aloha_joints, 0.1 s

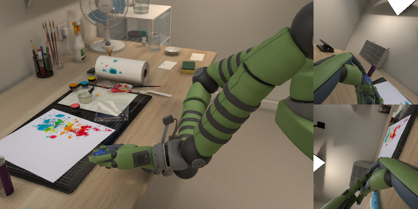R joints 73 101 53 110 -57 -76 34, 675 -303 112, 89 32 33, 36 -93 -8, 29, tips 16 8 146, 15 71 143, 6 34 78. L joints -46 80 -12 88 22 -56 51, 675 -311 124, 44 -80 -41, -90 -37 -25, 22, tips 17 -14 147, 15 -65 145, 7 -36 66. Torso joints 474. Camera 821 330 646, -37 -78 -50, -90 43 1
[-0.808, 1.391, -0.217, 1.540, 0.383, -0.978, 0.894, 0.19, 0.017, -0.014, 0.147, 0.015, -0.065, 0.145, 0.007, -0.036, 0.066, 1.272, 1.769, 0.916, 1.924, -1.002, -1.320, 0.586, 0.25, 0.016, 0.008, 0.146, 0.015, 0.071, 0.143, 0.006, 0.034, 0.078, 0.474]

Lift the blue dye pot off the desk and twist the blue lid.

[-0.782, 1.399, -0.218, 1.551, 0.278, -1.030, 0.957, 0.07, 0.016, -0.019, 0.147, 0.015, -0.055, 0.141, 0.007, -0.036, 0.066, 1.273, 1.769, 0.916, 1.924, -1.002, -1.319, 0.587, 0.23, 0.015, 0.010, 0.146, 0.015, 0.071, 0.143, 0.007, 0.033, 0.080, 0.474]
